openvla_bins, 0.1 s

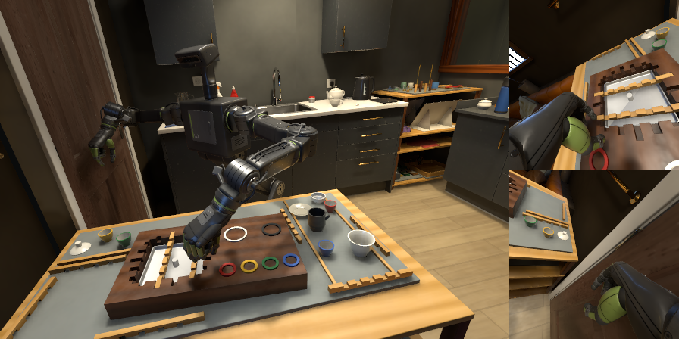R -628 -33 1069, 7 92 39, -46 37 -81, 16, tips 15 25 124, 15 69 126, 6 43 74, -10 40 66, -21 39 60. L -125 208 620, 1 89 46, 87 -24 44, 18, tips 15 -24 125, 15 -70 125, 7 -44 72, -10 -40 65, -21 -39 59. Base. Camera 536, -7 -92 -39

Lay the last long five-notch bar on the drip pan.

128 128 128 128 128 128 43 128 128 128 128 128 128 128 128 128 128 128 128 128 128 128 146 127 126 126 114 122 49 128 128 128 128 128 128 128 128 128 128 128 128 128 128 128 128 128 128
